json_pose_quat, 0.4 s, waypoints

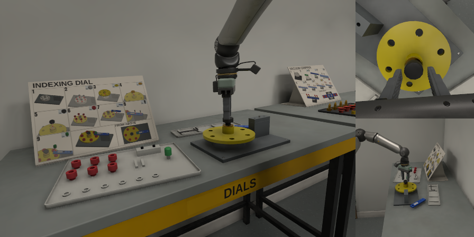R 150 -510 118, 0 0 -100, 71 71 0, 45. Camera 587 10 260, -42 -88 -22, -89 44 -6
{"arm": {"position": [0.150, -0.510, 0.118], "rotation": [0.002, -0.382, -0.924, 0.002], "gripper": 0.045}}

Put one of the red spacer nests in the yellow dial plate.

{"arm": {"position": [0.230, -0.516, 0.138], "rotation": [0.015, -0.179, -0.984, -0.003], "gripper": 0.042}}
